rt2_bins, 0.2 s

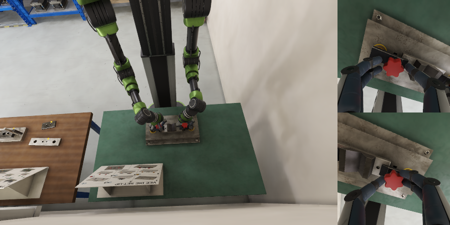R 414 -22 965, 0 -1 -100, 43 -90 1, 32, tips 0 -26 145, 12 21 145, -12 25 146. L 414 157 964, -1 0 -100, 29 -96 0, 49, tips 0 33 146, 12 -33 147, -12 -33 147. Base. Camera 868 90 1997, -48 -3 -88, 4 100 -6

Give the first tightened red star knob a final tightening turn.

0 128 128 128 127 128 108 221 128 128 128 128 128 128 128 127 128 128 129 128 128 128 193 156 128 128 128 128 128 128 128 128 128 128 128 128
